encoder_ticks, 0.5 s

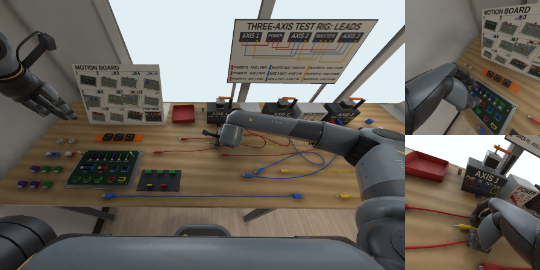R joints 57 55 -70 110 -143 69 -81, 520 -65 2, 2 25 -97, 95 -32 -6, 6, tips 17 31 107, 25 62 109, 6 44 75, -13 40 66. L joints 119 121 -103 117 -95 94 -98, 422 401 284, -2 -25 -97, -41 -88 23, 20, tips 16 -28 124, 25 -65 124, 6 -65 124, -13 -41 66. Torso joints 650. Base. Camera 126 1 558, 62 0 -78, 1 -100 0
2693,2676,1254,3304,425,2829,1130,6,17,31,107,25,62,109,6,44,75,-13,40,66,3400,3427,872,3382,966,3112,938,20,16,-28,124,25,-65,124,6,-65,124,-13,-41,66,650,0,0,2048

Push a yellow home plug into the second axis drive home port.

2690,2673,1251,3297,420,2823,1130,6,17,30,107,25,63,109,6,44,75,-13,40,66,3400,3424,871,3380,966,3111,939,20,16,-28,124,25,-65,124,6,-65,124,-13,-41,66,650,0,0,2048
